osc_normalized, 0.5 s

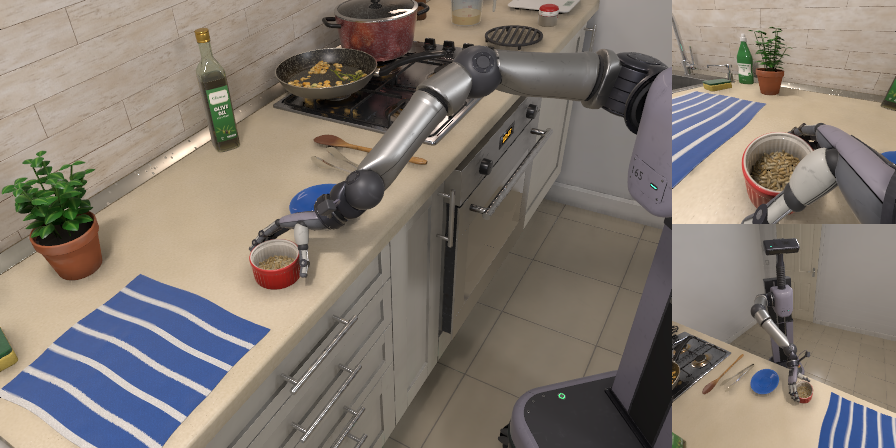R 746 -94 32, 54 44 -71, 66 -75 4, 81, tips 12 -20 99, 18 97 100, 3 93 103, -11 94 100. Camera 743 708 695, -11 -79 -60, -98 19 -8

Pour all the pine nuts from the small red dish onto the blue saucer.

[0.003, 0.001, -0.001, 0.000, 0.000, 0.000, -1.00, -0.001, 0.051, 0.028, 0.003, 0.007, 0.000, 0.000, -0.005, -0.001, 0.001, -0.044, 0.007]
